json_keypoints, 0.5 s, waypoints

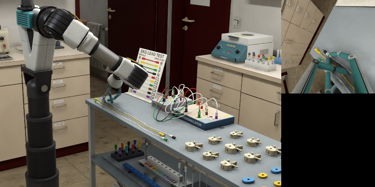R 486 153 24, 4 61 -79, -5 -79 -61, 40, tips 0 53 154, 11 7 199, -12 6 199. Base. Camera -838 -1829 763, 60 75 -28, 79 -62 2
{"arm": {"points": [480.7, 79.9, 118.6, 487.4, 177.1, 42.4, 484.1, 129.6, 5.4], "thumb": [0.0, 53.2, 154.1], "index": [11.5, 6.6, 199.3], "middle": [-11.7, 6.3, 199.4]}, "base": [0.0, 0.0, 0.000]}

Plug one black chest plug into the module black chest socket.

{"arm": {"points": [481.4, 85.3, 106.9, 488.4, 182.8, 31.0, 485.1, 134.6, -6.6], "index": [11.9, 8.0, 200.3], "middle": [-11.0, 8.1, 200.0]}, "base": [0.1, 0.0, 0.000]}
